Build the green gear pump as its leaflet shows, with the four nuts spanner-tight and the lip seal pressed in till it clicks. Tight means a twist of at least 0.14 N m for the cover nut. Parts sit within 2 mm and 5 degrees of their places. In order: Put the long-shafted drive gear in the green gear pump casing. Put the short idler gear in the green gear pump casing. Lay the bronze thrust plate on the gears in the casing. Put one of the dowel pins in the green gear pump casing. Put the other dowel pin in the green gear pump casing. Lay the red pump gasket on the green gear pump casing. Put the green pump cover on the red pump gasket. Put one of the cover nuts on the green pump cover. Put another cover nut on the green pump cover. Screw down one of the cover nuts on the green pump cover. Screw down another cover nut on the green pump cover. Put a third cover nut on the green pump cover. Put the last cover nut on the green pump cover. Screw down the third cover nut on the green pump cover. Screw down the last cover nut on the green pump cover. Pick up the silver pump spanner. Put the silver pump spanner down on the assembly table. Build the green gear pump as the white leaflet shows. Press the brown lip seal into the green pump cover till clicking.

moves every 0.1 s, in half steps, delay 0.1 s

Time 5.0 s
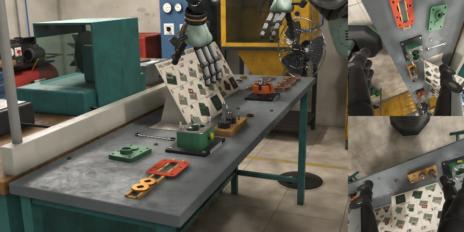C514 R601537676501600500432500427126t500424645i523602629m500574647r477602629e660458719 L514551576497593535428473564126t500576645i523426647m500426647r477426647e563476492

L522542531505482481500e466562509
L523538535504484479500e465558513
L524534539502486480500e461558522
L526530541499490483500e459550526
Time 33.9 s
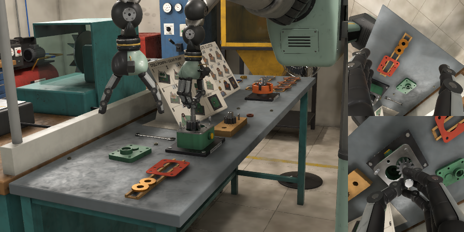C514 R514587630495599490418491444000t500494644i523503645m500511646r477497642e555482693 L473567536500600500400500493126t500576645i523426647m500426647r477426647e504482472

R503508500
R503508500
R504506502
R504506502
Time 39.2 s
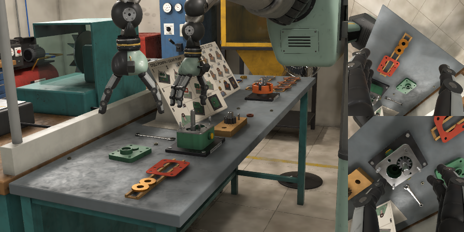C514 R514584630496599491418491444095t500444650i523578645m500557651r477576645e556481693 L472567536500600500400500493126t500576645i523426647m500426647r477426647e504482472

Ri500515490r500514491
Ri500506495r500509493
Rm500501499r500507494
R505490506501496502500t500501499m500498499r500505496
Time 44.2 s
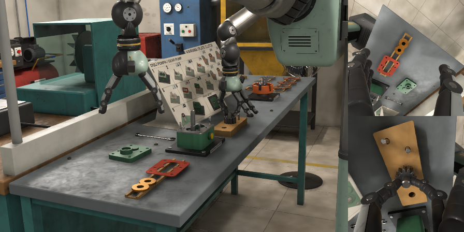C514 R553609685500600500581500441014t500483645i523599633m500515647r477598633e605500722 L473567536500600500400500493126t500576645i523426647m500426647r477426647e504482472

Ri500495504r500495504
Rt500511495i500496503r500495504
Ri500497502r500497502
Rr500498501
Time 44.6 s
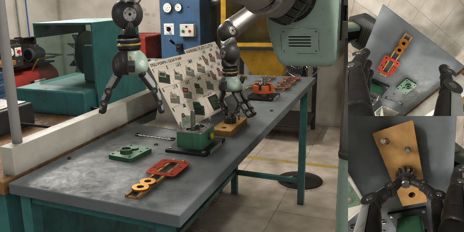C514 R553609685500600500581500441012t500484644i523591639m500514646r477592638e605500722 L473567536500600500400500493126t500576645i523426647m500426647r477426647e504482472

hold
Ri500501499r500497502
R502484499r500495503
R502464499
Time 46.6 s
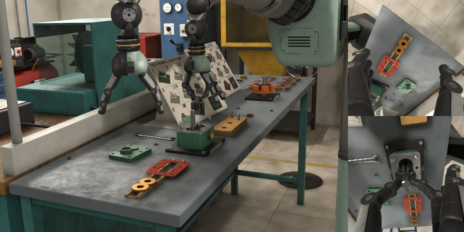C514 R519584637500600500589500454012t500484644i523584643m500514646r477579645e557481695 L472567536500600500400500493126t500576645i523426647m500426647r477426647e504482472

R505552503
R504550502
R503532500
R503510500
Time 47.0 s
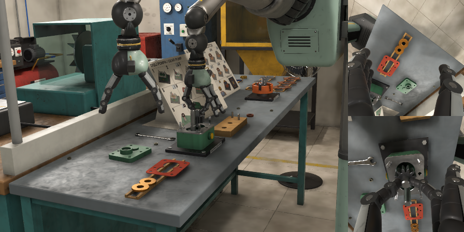C514 R520595637500600499589499454012t500484644i523584643m500514646r477579645e554489694 L473567536500600500400500493126t500576645i523426647m500426647r477426647e504482472

R503498500
hold
hold
hold
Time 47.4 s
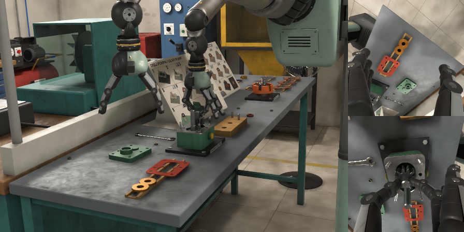C514 R519596637500600499589500454012t500484644i523584643m500514646r477579645e554490694 L473567536500600500400500493126t500576645i523426647m500426647r477426647e504482472

R503498500
R501502502500502500500
R501506502500504500500
R503508500
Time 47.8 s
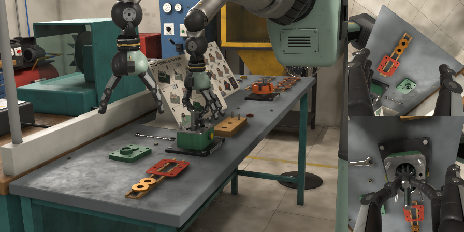C514 R519597637500600499588500453012t500484644i523584643m500514646r477579645e554490694 L472567536500600500400500493126t500576645i523426647m500426647r477426647e504482472

R504508502
R504508502
R503508500
R503508500
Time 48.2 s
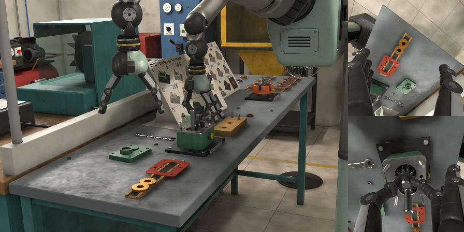C514 R519599637500600499588500453012t500484644i523584643m500514646r477579645e554492694 L473567536500600500400500493126t500576645i523426647m500426647r477426647e504482472

R501508502
R501510502
R503508500
R503508500
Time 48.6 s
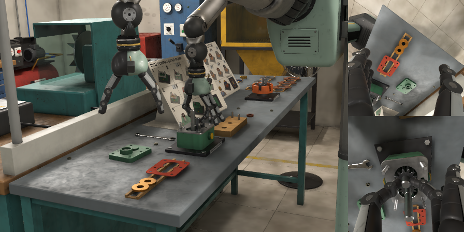C514 R519602637500600499588499452012t500484644i523584643m500514646r477579645e553494693 L473567536500600500400500493126t500576645i523426647m500426647r477426647e504482472

R503508500
R503508500
R503508500
R503508500
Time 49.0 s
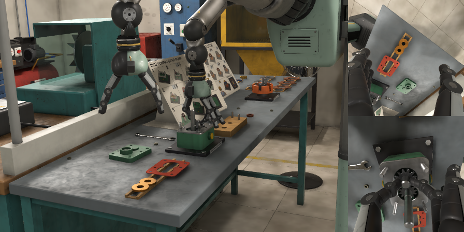C514 R519604637500600499588499452012t500484644i523584643m500514646r477579645e553496693 L473567536500600500400500493126t500576645i523426647m500426647r477426647e504482472

R503508500
R503506503
R503504500
R503498500
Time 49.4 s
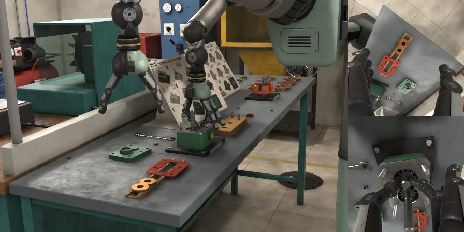C514 R519605637500600499588500453012t500484644i523584643m500513646r477579645e553497693 L473567536500600500400500493126t500576645i523426647m500426647r477426647e504482472

hold
hold
hold
hold
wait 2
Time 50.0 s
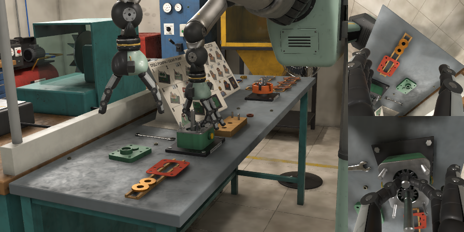C514 R519605637500600499588500452012t500484644i523584643m500513646r477579645e553497693 L473567536500600500400500493126t500576645i523426647m500426647r477426647e504482472

Li500498499r500498499
Li500490495r500490495
Li500486493r500486493
Li500481489r500481489
Li500485491r500485491
Li500488492r500488492
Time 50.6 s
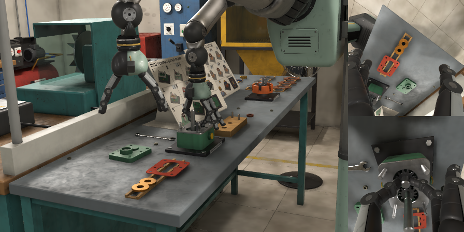C514 R519605637500600499588500452012t500484644i523584643m500513646r477579645e553497693 L473567536500600500400500493126t500576645i523412640m500426647r477412640e504482472

Li500491493r500491493
hold
Rm500483493r500499500
Rt500505498i500502499m500491497 L505526506500510500500t500496500m500504500
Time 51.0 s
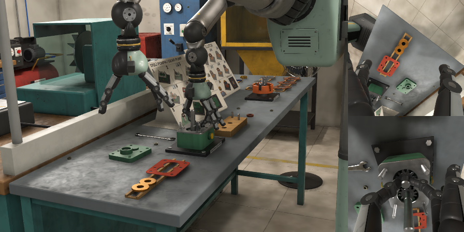C514 R519605637500600499588500452012t500484644i523584643m500513646r477579645e553497693 L473567536500600500400500493126t500576645i523399630m500426647r477399630e504482472

Rt500499500i500501500m500499500r500501500 L511568514500524500500t500493500m500508500
Rm500501500r500501500 L514594517500530500500t500490500m500510500
L514600520501532502500t500489500m500510500e473520530
R501480502t500499500i500499500m500501500 L515602519501534502500t500491500m500510500e471524534
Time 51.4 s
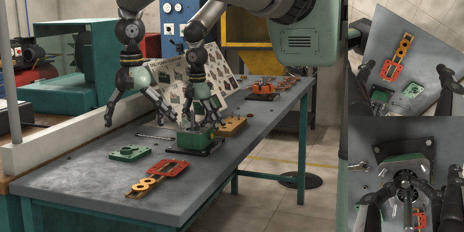C514 R519605637500600499588500452014t500482644i523585643m500514647r477579645e553497693 L474577538501600500400501505120t500570645i523398629m500432647r477398629e501486475

R503448500t500498500i500502499m500502500r500503499 L516600520501534502500t500492500m500510500e471546531
R513436516t500496500i500504498m500504499r500504498 L516600520501534502500t500494500m500511500e475562523
R527448543t500497500i500508495r500510494 L515600519501534502500t500494499m500511500e476568527
R542466567i500510492m500503500r500511493 L513572516501526502500t500493499m500511497e484550521
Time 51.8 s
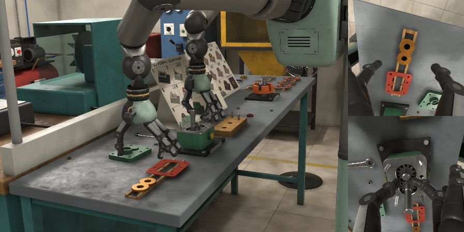C514 R520597638500600499588500453019t500480644i523587641m500517646r477582644e555491695 L477603542500600500406500533094t500559646i523398629m500447647r477398629e495495481

R552476586r500513492 L508532509t500493499m500511492e494524508
R557482593i500505496r500513491 Lt500492500m500511489e500504500
R556484591i500511491r500509492 Lt500491498m500510487
R556484591r500506495 L504498499500500500500t500491495m500504493
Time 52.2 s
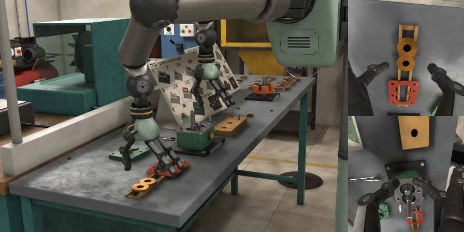C514 R530591655500600499588500453024t500478644i523592638m500520646r477596634e572487708 L478612544500600500410500543071t500551645i523398629m500462640r477398629e493501483

R555484592i500508493r500504497 Lt500491492m500504495
R555484592 Lt500491489
R555484592e600498527 Lt500490488
R556482591i500501499e598498518 Lt500492495m500503499
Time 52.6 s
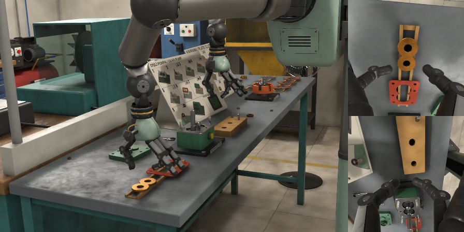C514 R541588676499600499588500453024t500478644i523601630m500520646r477601631e595486719 L478612544500600500410500543052t500539638i523398629m500469631r477398629e493501483

R556482591 Lt500494501i500504503m500512496r500504503
R556484591 Lt500503501i500499500m500500501r500499500
R555484592502502499500 Lt500501497m500497501
R540488565 Lt500500498
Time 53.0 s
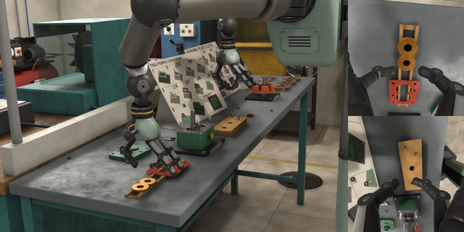C514 R553584696499600499588500453024t500478644i523602629m500520646r477601631e618488722 L478612544500600500410500543038t500532632i523400631m500476629r477400631e493501483

R517494527502500499500 Lt500499498
R503498503
hold
L500500497
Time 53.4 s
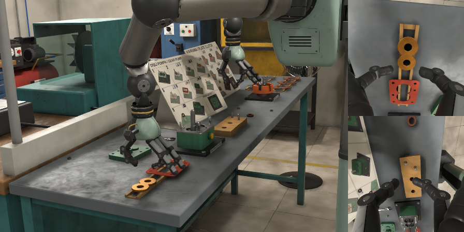C514 R558583705500600499588500452024t500478644i523602629m500520646r477601631e626491722 L478612544500600500410500543044t500532629i523398629m500470630r477398629e493501483

hold
hold
L502498499
L500500497
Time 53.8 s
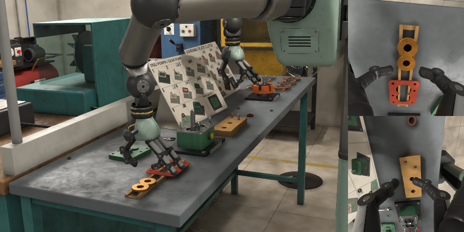C514 R558583705500600500588500452024t500478644i523602629m500520646r477601631e626490722 L478612544500600500410500543044t500532629i523398629m500470630r477398629e493501483

hold
hold
L502498499
L502502499
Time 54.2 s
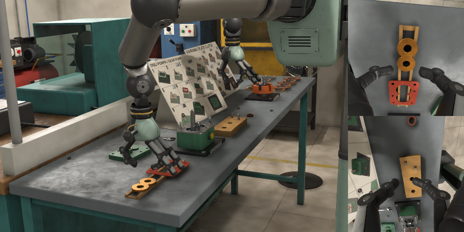C514 R558583705500600500588500452024t500478644i523602629m500520646r477601631e626490722 L478612544500600500410500543044t500532629i523398629m500470630r477398629e493501483

L502520499
L500540497500498500500
L500546497
L502542499
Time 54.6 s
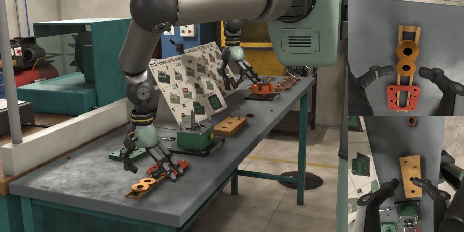C514 R558583705500600500588500452024t500478644i523602629m500520646r477601631e626490722 L478618543500600500410500543044t500532629i523397629m500470630r477398629e493503484

L502530499
L502518499
L502508499
hold
